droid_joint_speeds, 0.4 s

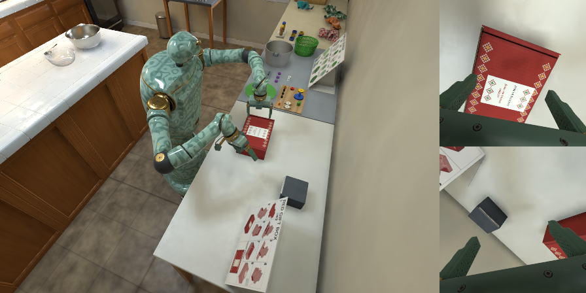R joints 93 62 -68 120 97 -103 28, 547 -283 199, 57 0 -82, -71 50 -50, 110. L joints 109 16 -91 86 128 -109 21, 536 38 161, 9 0 -100, 99 11 9, 110. Torso joints 270. Base. Camera 638 -900 1030, -21 58 -78, 94 33 -1

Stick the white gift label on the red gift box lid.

[0.00, 0.00, 0.00, 0.00, 0.00, 0.00, 0.00, 0.00, 0.26, 0.55, -0.02, 0.56, 0.08, -0.02, 0.31, 0.00, 0.000, 0.000, 0.000, 0.000]
